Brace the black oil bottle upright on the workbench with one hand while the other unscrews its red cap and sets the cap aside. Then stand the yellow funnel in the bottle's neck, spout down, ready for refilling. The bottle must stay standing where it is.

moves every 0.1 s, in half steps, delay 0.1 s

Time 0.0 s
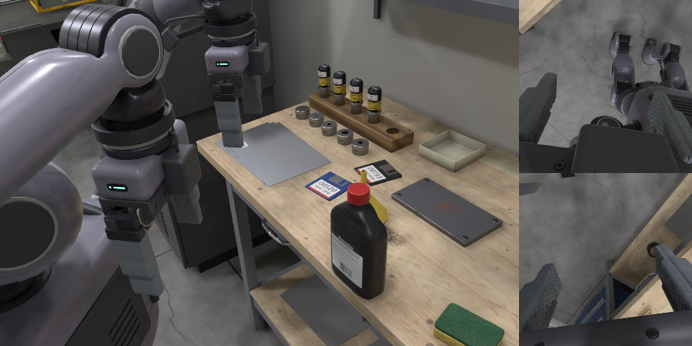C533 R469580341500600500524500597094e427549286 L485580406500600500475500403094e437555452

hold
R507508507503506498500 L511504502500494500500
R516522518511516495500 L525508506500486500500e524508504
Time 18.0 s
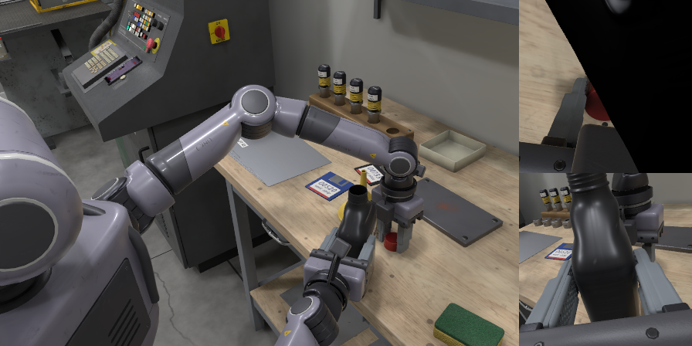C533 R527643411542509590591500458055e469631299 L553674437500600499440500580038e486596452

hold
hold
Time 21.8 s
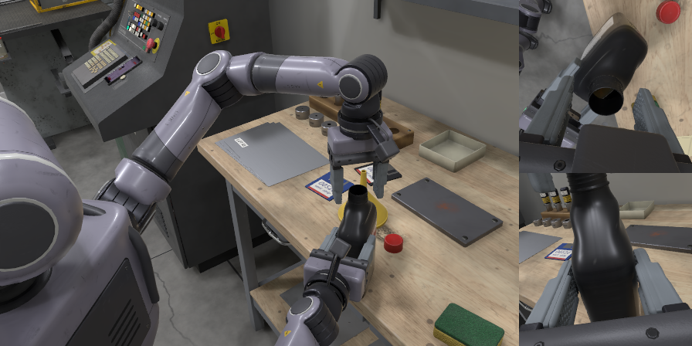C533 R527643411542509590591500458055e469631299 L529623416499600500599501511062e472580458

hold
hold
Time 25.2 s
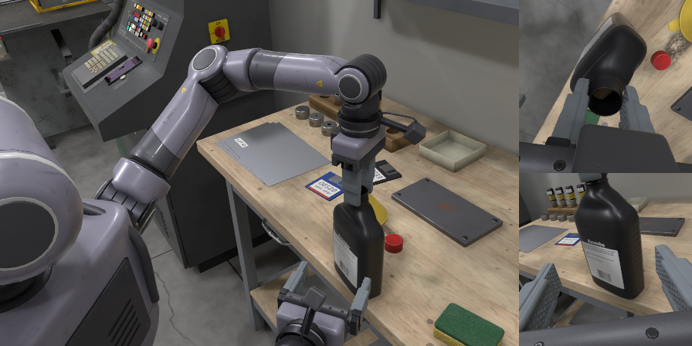C533 R516641386542509590591500458094e468622270 L530624416500600500562500579034e470577457

hold
hold
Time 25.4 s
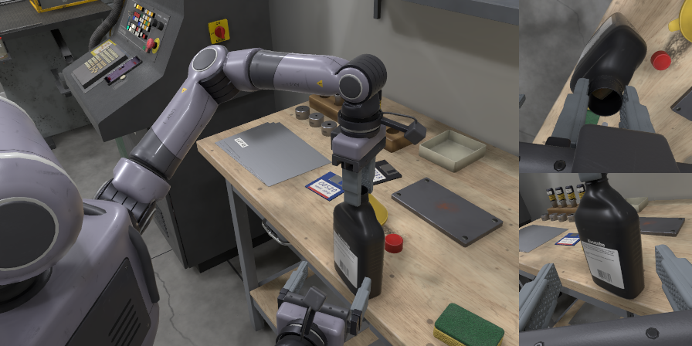C533 R516641386542509590591500458094e468622270 L530623416500600500562500579035e470577457

hold
L500502500
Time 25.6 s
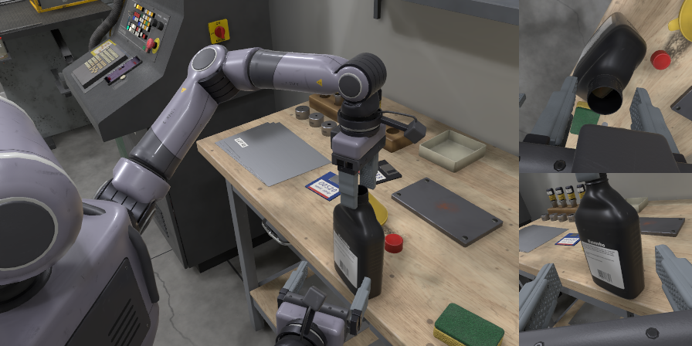C533 R516640386542509590591500458094e468622270 L530623416501600500562500578056e470577457

hold
L500496500
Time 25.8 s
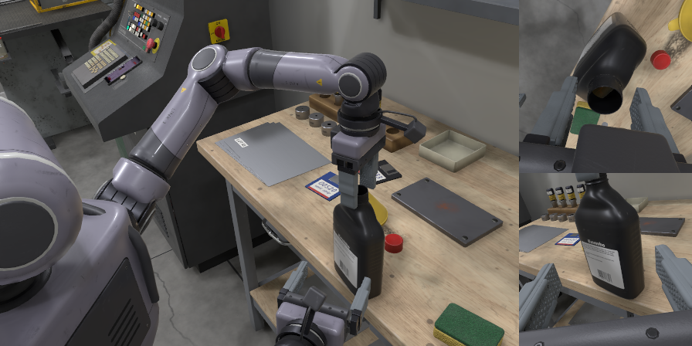C533 R516641386542509590591500458094e468622270 L530623416501600500562500578056e470577457

L500486500
L499474506
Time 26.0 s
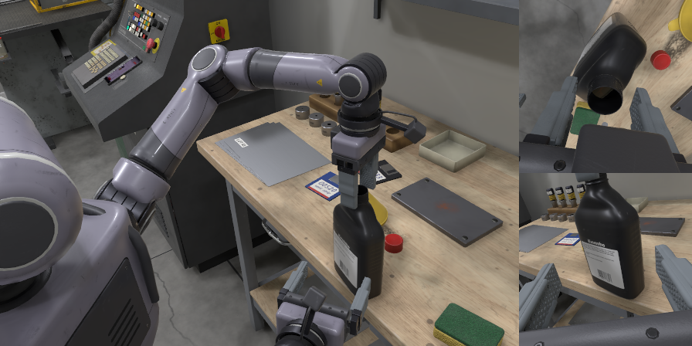C533 R516641386542509590591500458094e468622270 L530622416500600500562500578056e470577456

L495464515498502501500
L493468538489502493500
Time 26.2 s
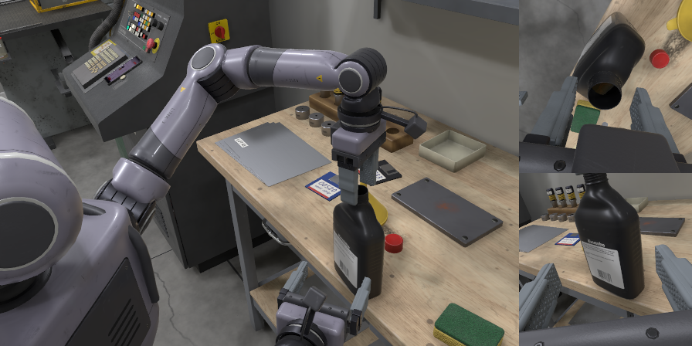C533 R516641386542509590591500458094e468622270 L530619417500600500562500578056e469576456

L493486568477504482500
L495510589467506474500e441590597
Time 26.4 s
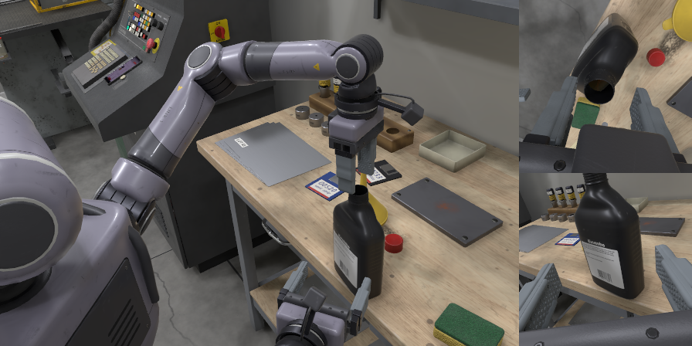C533 R516641386542509590591500458094e468622270 L529616422504600494563502578056e464580464

L498530594462508470500e438628596
L501544592463508467500e439642576
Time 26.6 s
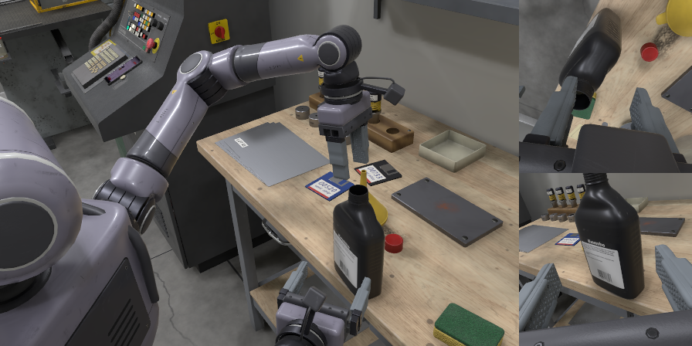C533 R516641386542509590591500458094e468622270 L528618432515597480566505575056e457594474

L503554591464506469500
L503558588465506470500
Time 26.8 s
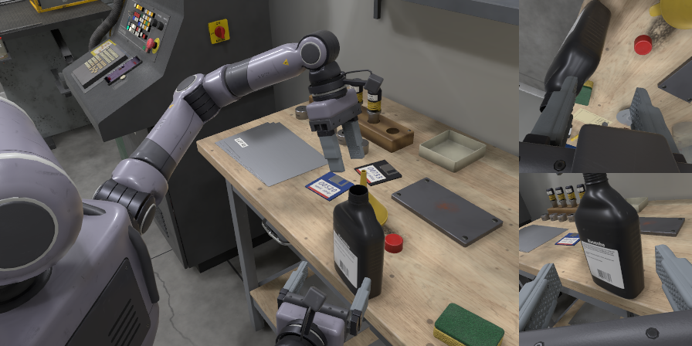C533 R516641386542509590591500458094e468622270 L528623442526590466569507572056e451610481

L505560587467506471500
L504564585466504469500
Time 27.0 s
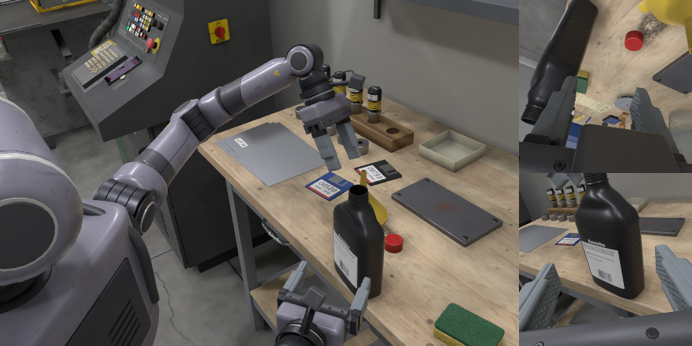C533 R516641386542509590591500458094e468622270 L529629452535582454571509570056e447625482

L506566581465504468500e469598489
L512566575463504464500
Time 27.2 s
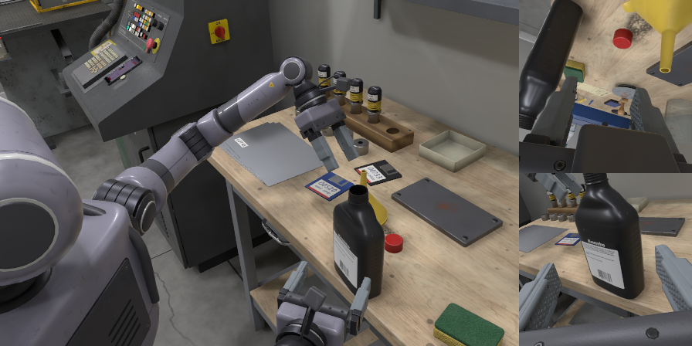C533 R516641386542509590591500458094e468622270 L529636461543570443574509567056e443636481

L514566567460504459500
L518560548456504452500
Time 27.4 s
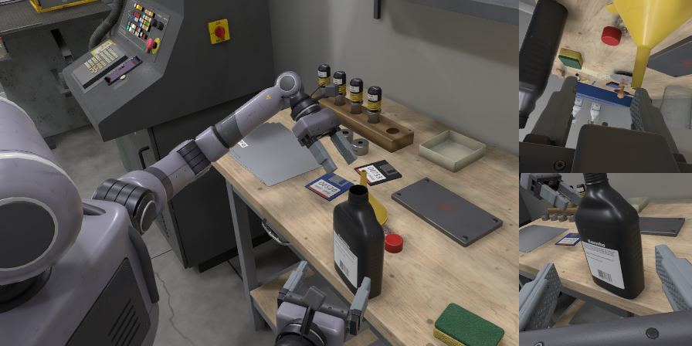C533 R516641386542509590591500458094e468622270 L531643469551554433576508565056e442644478

L522544524452502450500
L521526503458502456500
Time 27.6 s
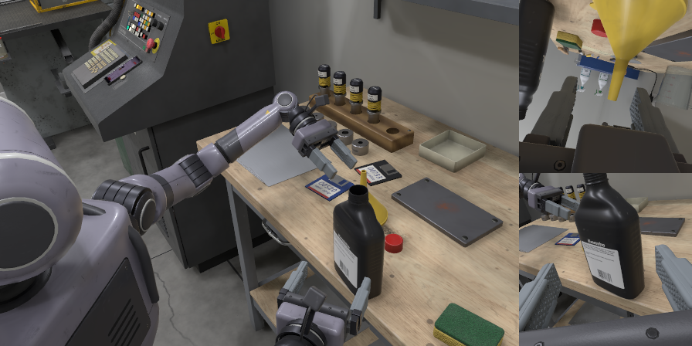C533 R516641386542509590591500458094e468622270 L533649474558531425578505562056e444652474

L517510489468502464500
L511502488481500477500
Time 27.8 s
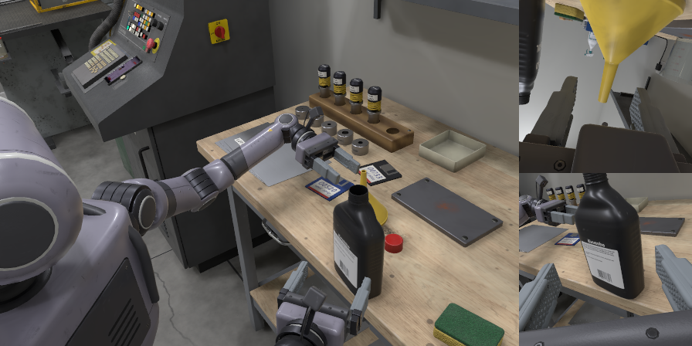C533 R516641386542509590591500458094e468622270 L535651474560510421579502561056e447656470

L506500494492500491500
hold
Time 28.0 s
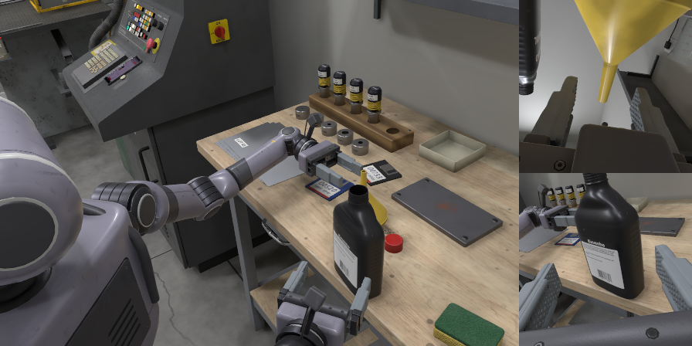C533 R516641386542509590591500458094e468622270 L536652472561501421579500561056e448658469

L498498501500500500500
hold
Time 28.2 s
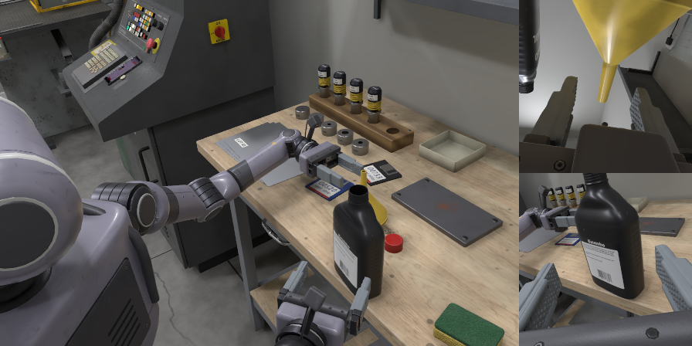C533 R516641386542509590591500458094e468622270 L536651473561500421579500561056e448658469

L500500500
hold
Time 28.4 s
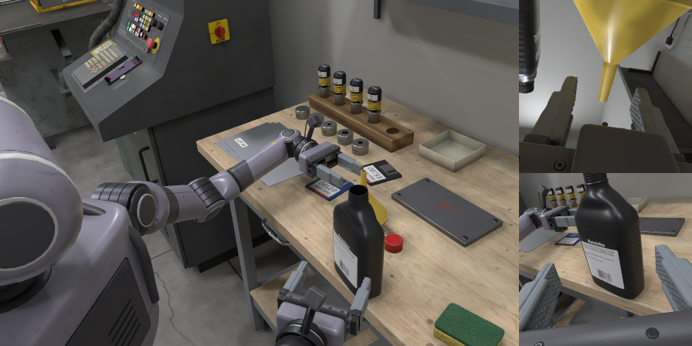C533 R516641386542509590591500458094e468622270 L536651473561500421579500561056e448658469

hold
L500502500
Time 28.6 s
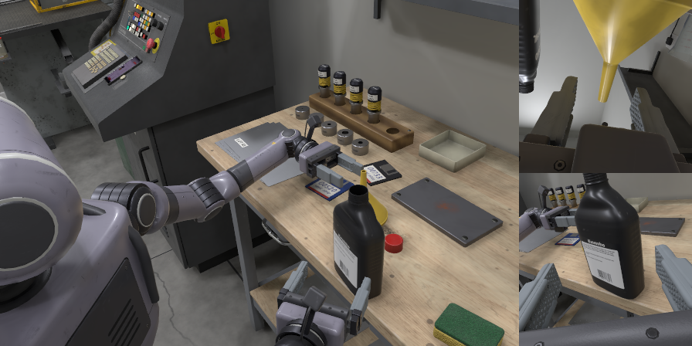C533 R516641386542509590591500458094e468622270 L536651473561500421579500561056e448658469

hold
hold
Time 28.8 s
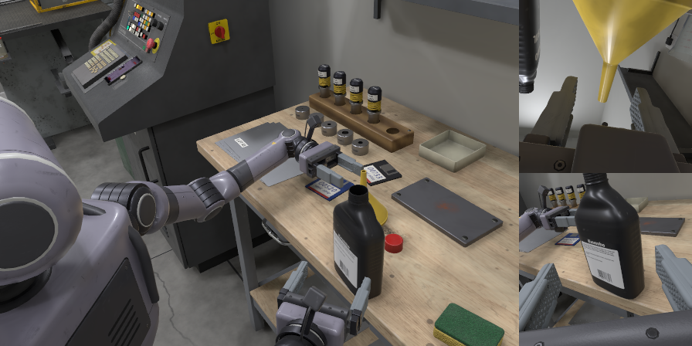C533 R516641386542509590591500458094e468622270 L536652473561500421579500561056e448658469

hold
L506502494
L513504487
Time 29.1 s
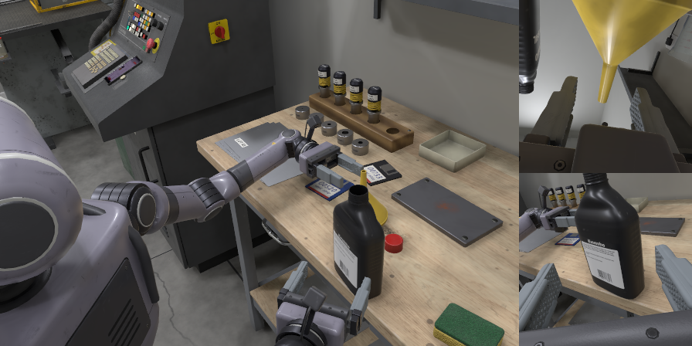C533 R516641386542509590591500458094e468622270 L536652472561500421579500561056e448658469

L519506478500498500500
L524506471500498500484
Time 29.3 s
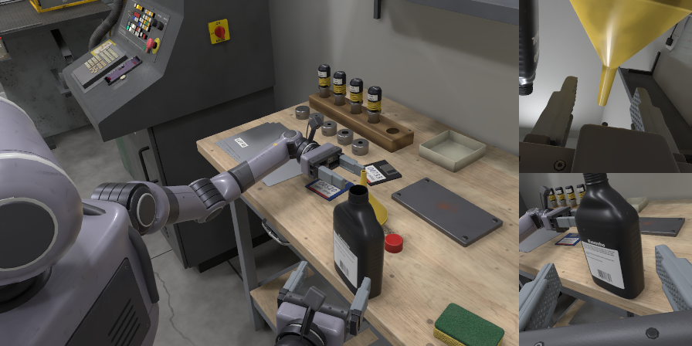C533 R516641386542509590591500458094e468622270 L538652471561500421579500561056e449659468

L526504467
L527502468
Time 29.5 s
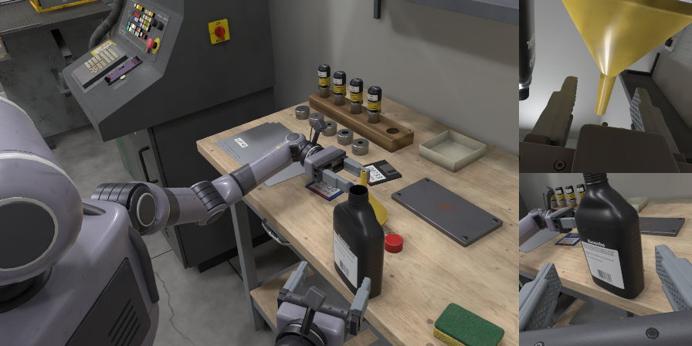C533 R516641386542509590591500458094e468622270 L541653467561500421579500561056e450660466

L520500476
L513500483
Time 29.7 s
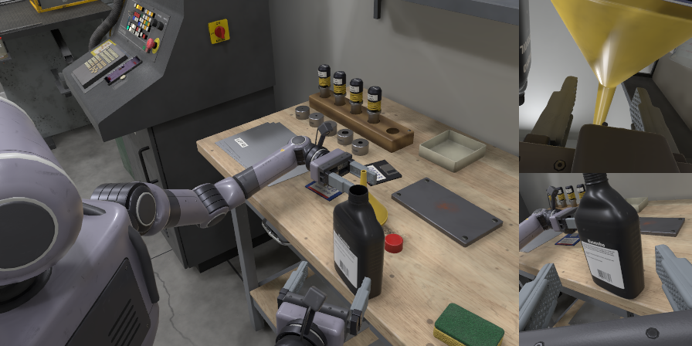C533 R516641386542509590591500458094e468622270 L543653464561500421579500561044e451661466

L508500490
hold
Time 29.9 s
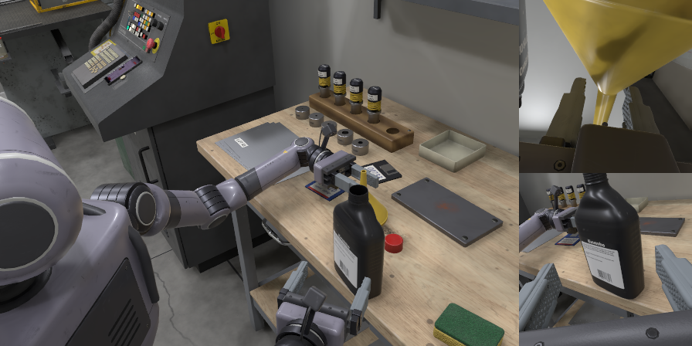C533 R516641386542509590591500458094e468622270 L545653462561500421579500561040e451661465

hold
L498500501500500500473
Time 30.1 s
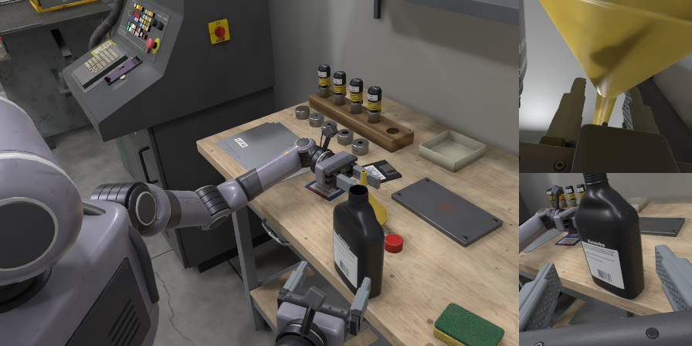C533 R516641386542509590591500458094e468622270 L545653462561500421579500561040e452661465

hold
hold
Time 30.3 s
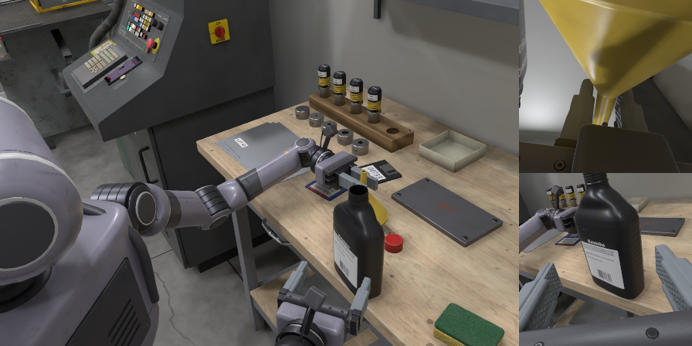C533 R516641386542509590591500458094e468622270 L545653462561500421579500561017e451661465

hold
hold
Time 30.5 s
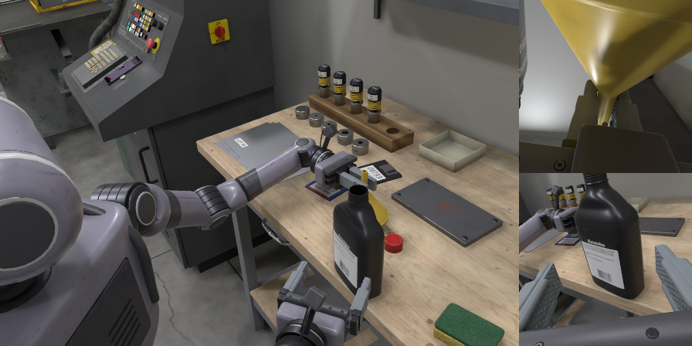C533 R516641386542509590591500458094e468622270 L545653462561500421579500561017e451661465

hold
L499480498
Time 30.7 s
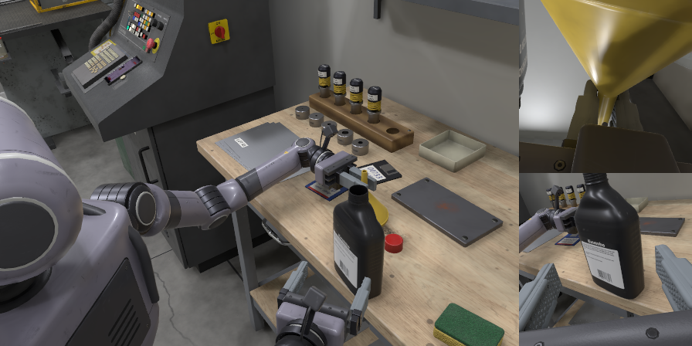C533 R516641386542509590591500458094e468622270 L545653462561500421579500561017e451661465

L499456498
L498428497497500502500
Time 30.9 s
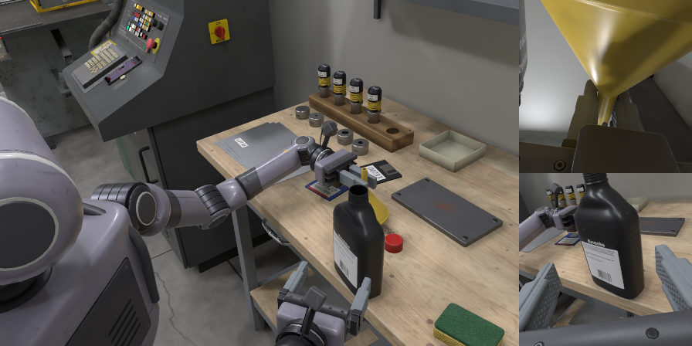C533 R516641386542509590591500458094e468622270 L545648462561500421579500561017e451660466

L500408496492500510500
L499400491478500528500
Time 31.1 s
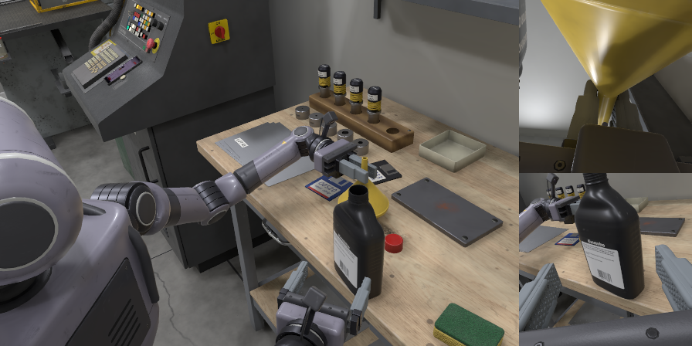C533 R516641386542509590591500458094e468622270 L544639461561500421579505561017e451657468

L496400486463502547500
L495414482454502558500e499464522
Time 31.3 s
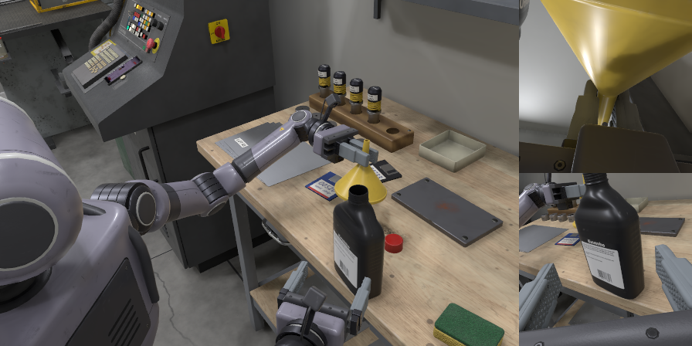C533 R516641386542509590591500458094e468622270 L544628460561500421577526559017e451653471

L494428480451502564500e498466520
L494438475448504571500
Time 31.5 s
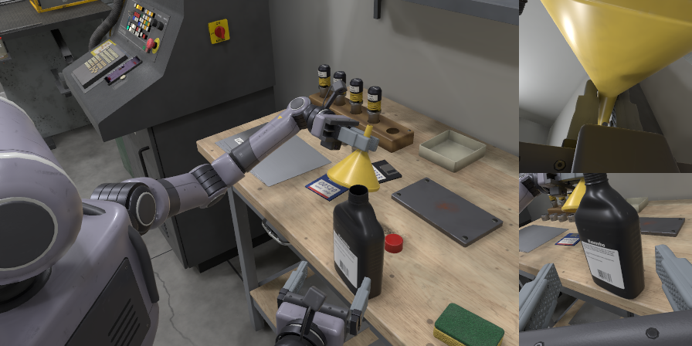C533 R516641386542509590591500458094e468622270 L543620458560500420568553551017e450649473

L492444472446504572500
L492450469448504571500
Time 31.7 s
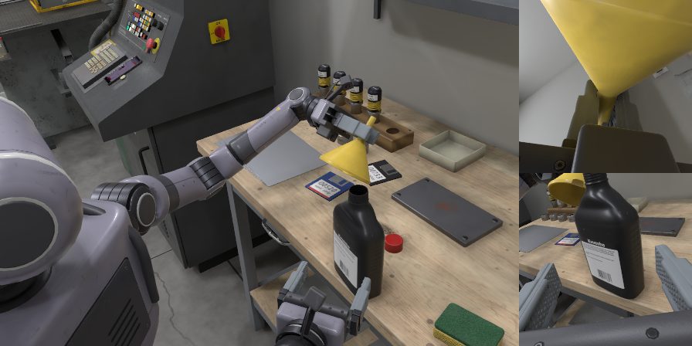C533 R516641386542509590591500458094e468622270 L543613454559500419550578537017e449645476

L490454466449504573500
L490458461449506573500
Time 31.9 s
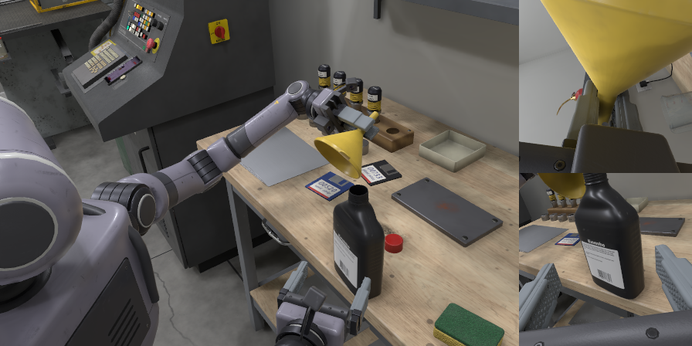C533 R516641386542509590591500458094e468622270 L542608451558500418527594519017e448641478

L489464460451506572500
L489470457450504574500
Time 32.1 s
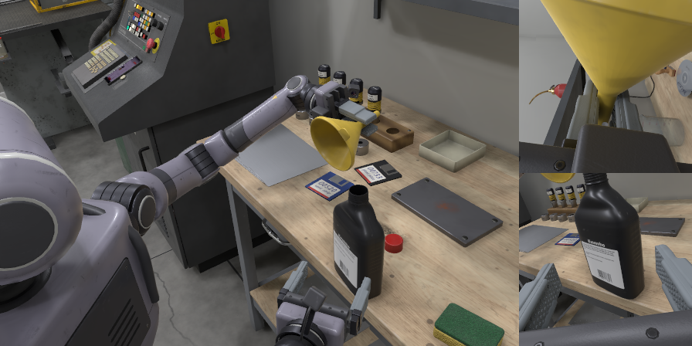C533 R516641386542509590591500458094e468622270 L541604446556500417501600500017e447638479

L488474455453504575500
L487478454453504575500
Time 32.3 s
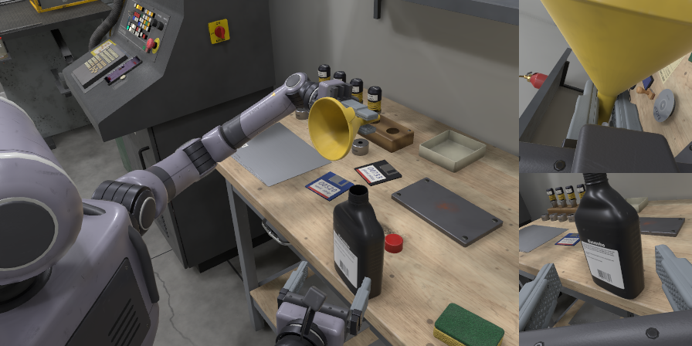C533 R516641386542509590591500458094e468622270 L539601441555500416473595483017e446636480

L489482453453504575500
L489488453453504575500
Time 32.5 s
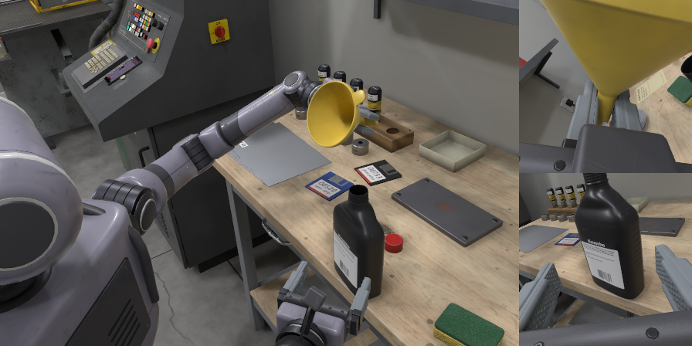C533 R516641386542509590591500458094e468622270 L538599436553500415448579468017e445634481

L488492451453506575500
L487498446455506576500
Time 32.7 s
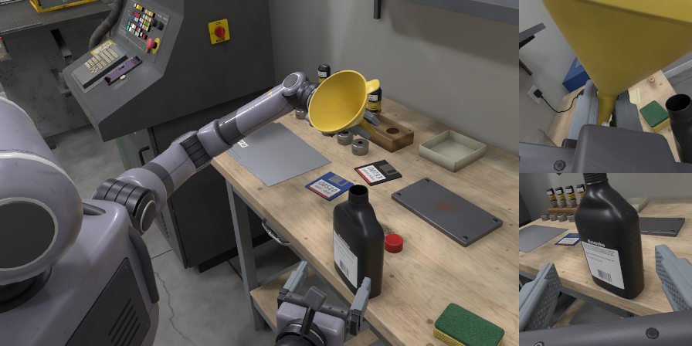C533 R516641386542509590591500458094e468622270 L537599430552500414428555457017e444632481

L486504440457506574500
L483518432465506560500
